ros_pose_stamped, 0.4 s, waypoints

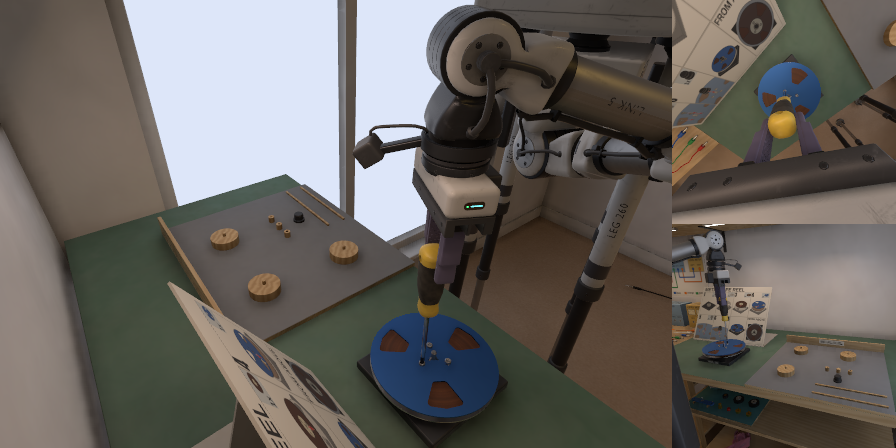R 722 -6 234, 0 0 -100, -72 -70 0, 31. Camera 1074 124 520, -66 -52 -55, -61 79 -1
pose: {position: {x: 0.7219, y: -0.0060, z: 0.2338}, orientation: {x: 0.921, y: -0.390, z: -0.001, w: 0.000}}
gripper: {position: 0.0310}

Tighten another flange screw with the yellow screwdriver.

pose: {position: {x: 0.7245, y: -0.0083, z: 0.2307}, orientation: {x: 0.629, y: -0.777, z: -0.001, w: 0.001}}
gripper: {position: 0.0218}
